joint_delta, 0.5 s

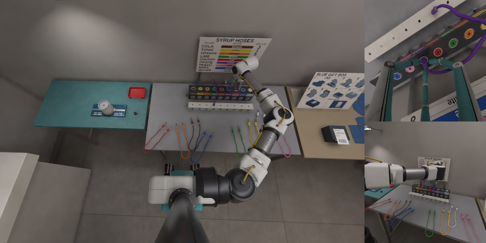R joints 79 45 -85 70 84 -75 -3, 720 -372 150, 15 8 -99, 87 46 17, 25, tips 0 -20 199, 16 9 199, -16 10 199. Torso joints 494. Base. Head 0 68. Camera 35 -10 1144, 37 1 -93, 0 -100 -1

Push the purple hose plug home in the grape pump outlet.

R497494500491499503497505t500499501i504503501m499501501 B500500500
